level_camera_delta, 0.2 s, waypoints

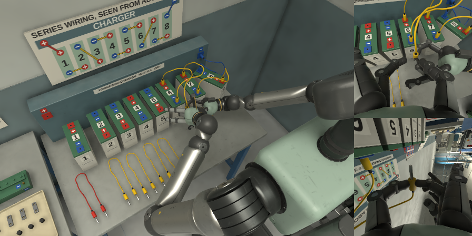R 66 957 713, -98 0 -21, 21 1 -98, 9, tips 0 -15 128, 23 87 141, 0 11 130, -23 77 145. L 72 907 676, -23 62 75, 96 4 26, 26, tips 0 22 145, 23 -103 129, 0 -21 147, -23 -102 129. Base. Camera 1918, 2 82 57, 100 -2 0

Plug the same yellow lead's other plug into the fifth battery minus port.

R501499499500500500491t500508496i500502499m500486491r500500500 L506499500500501499501t500500500i500500500m500501499r500500500 B500500500
